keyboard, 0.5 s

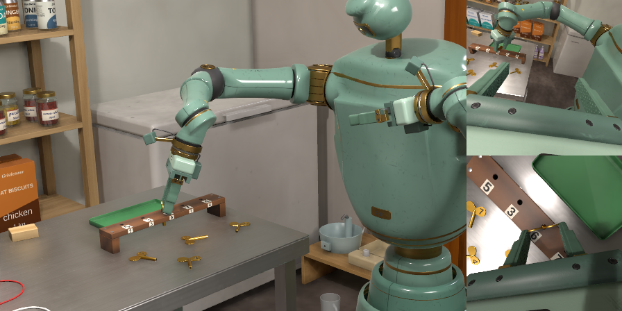R -175 575 1670, -36 93 -8, -16 2 99, 48. L 270 353 1525, -64 26 73, 75 1 66, 110. Camera 637, -1 27 96, 100 4 0

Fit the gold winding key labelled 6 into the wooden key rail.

R> a1 f1 l1 x13
